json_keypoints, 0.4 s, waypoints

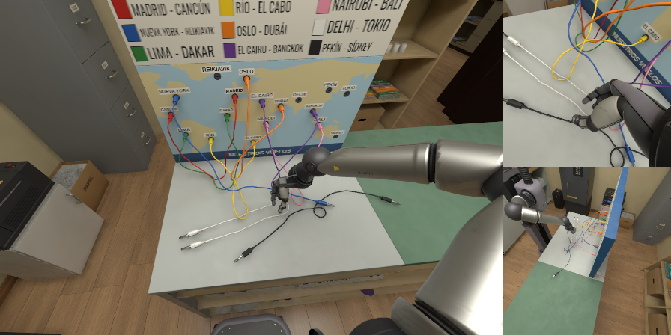R 423 -116 89, -47 21 -86, 87 28 -40, 15, tips 12 20 105, 13 59 105, 5 36 62, -9 34 55. Base. Head -6 49. Camera 129 -10 609, 66 -6 -75, -10 -99 0
{"arm": {"points": [478.9, -140.8, 192.6, 407.6, -120.7, 96.6, 438.4, -110.7, 82.3], "thumb": [12.4, 19.7, 104.6], "index": [12.9, 59.0, 105.5], "middle": [5.2, 36.3, 62.3], "ring": [-8.7, 33.9, 55.3]}, "base": [0.0, 0.0, 0.000], "head": [-0.100, 0.850]}

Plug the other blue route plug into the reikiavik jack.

{"arm": {"points": [515.5, -164.4, 207.7, 455.3, -192.3, 106.3, 487.7, -192.2, 93.0], "thumb": [12.2, 19.5, 104.6], "index": [13.2, 58.0, 105.4], "middle": [5.2, 36.4, 62.3], "ring": [-8.8, 34.0, 54.6]}}
